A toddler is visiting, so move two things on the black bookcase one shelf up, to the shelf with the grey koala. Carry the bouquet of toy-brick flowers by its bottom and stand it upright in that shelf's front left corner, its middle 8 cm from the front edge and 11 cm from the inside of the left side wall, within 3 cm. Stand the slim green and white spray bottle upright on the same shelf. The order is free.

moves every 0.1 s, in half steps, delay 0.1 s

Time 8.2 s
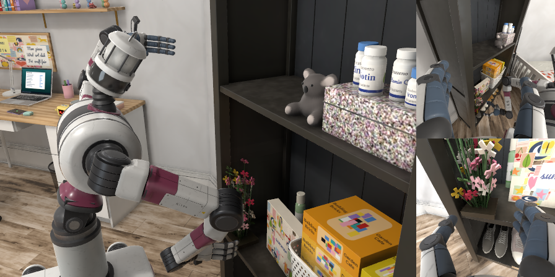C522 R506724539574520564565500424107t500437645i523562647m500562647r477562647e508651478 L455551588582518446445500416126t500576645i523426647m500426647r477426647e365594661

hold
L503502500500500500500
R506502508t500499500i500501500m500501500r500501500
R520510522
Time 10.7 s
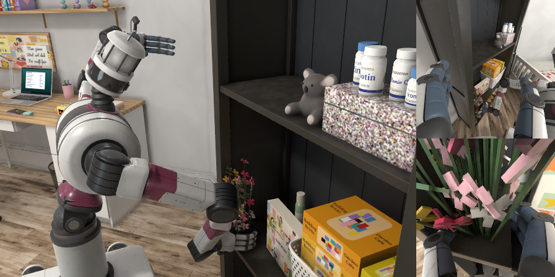C522 R528732559574521564565500424077t500454646i523549647m500549647r477554647e506651488 L455552588582518446445500416126t500576645i523426647m500426647r477426647e365595661

Ri500492499m500492499r500480499
R502496499t500511498i500492499m500492499r500478499
R502488499t500517496i500489498m500489498r500472497
R500478500t500518497i500490499m500490499r500471498
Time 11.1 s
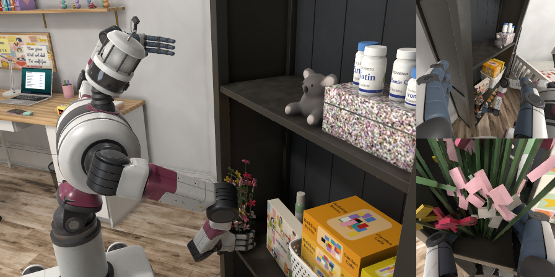C522 R528732559574521564565500424060t500461645i523539647m500539647r477553647e506651488 L455552588582518446445500416126t500576645i523426647m500426647r477426647e365595661

R498474501t500518496i500491499m500491499r500469497
R500478500t500517497
R500488500
hold
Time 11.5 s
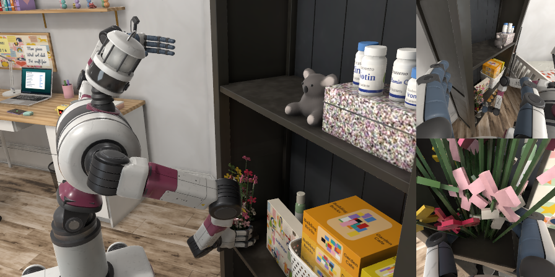C522 R528728559574521564565500424048t500462644i523528645m500528645r477553647e508648487 L455552588582518446445500416126t500576645i523426647m500426647r477426647e365595661

hold
R485492484499498498500
R466486468497494497500
R453472458497488497500
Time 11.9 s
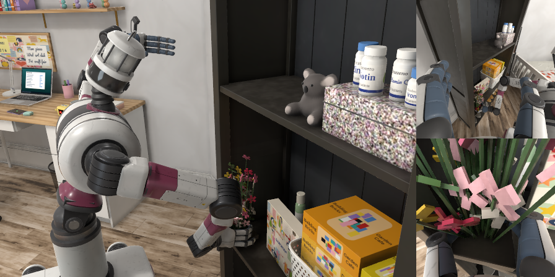C522 R527727558574521564566500425047t500462644i523527645m500527645r477553647e508647486 L455552588582518446445500416126t500576645i523426647m500426647r477426647e365595661

R450458458497480497500
R446442459499472498500
R440428464500466500500
R434420476500466500500
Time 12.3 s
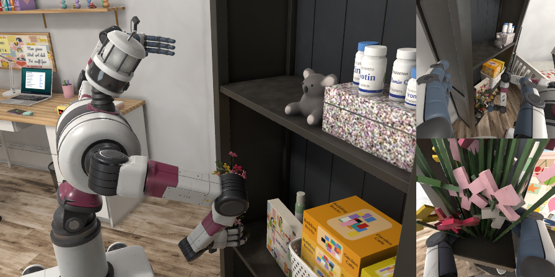C522 R516718549565521573575497434047t500462644i523527645m500527645r477553647e512639481 L455552588582518446445500416126t500576645i523426647m500426647r477426647e365595661

R433416490500468500500
R434414510502470499500
R438414525502472499500
R443416541500474500500
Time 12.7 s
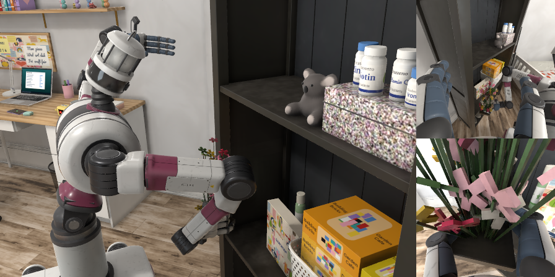C522 R501701547546521586588497454047t500462644i523527645m500527645r477553647e516624478 L455552588582518446445500416126t500576645i523426647m500426647r477426647e365595661

R450418553500476500500
R457416558502478499500e492418538
R465414559502478499500
R472410558500476500500
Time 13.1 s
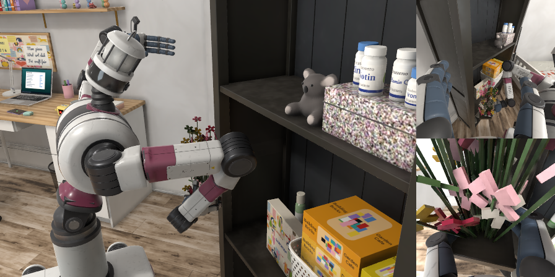C522 R490683558531520593595496469047t500462644i523527645m500527645r477553647e516608484 L455552588582518446445500416126t500576645i523426647m500426647r477426647e365595661

R480406552500474500500
R487400544500474500500
R493396536500474500500
R499392527500474500500
